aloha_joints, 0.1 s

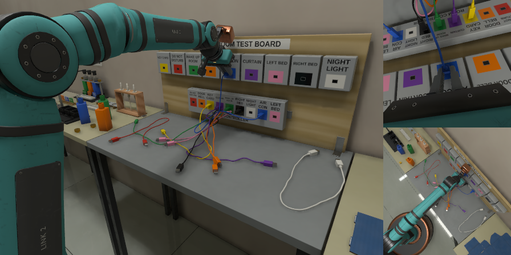R joints -26 9 86 -7 36 9, 842 361 270, 71 26 -65, -35 94 0, 16. Camera 208 -393 446, 47 79 -39, 85 -53 -5
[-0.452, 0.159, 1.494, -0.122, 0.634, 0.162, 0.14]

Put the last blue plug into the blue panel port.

[-0.452, 0.158, 1.494, -0.122, 0.636, 0.162, 0.24]
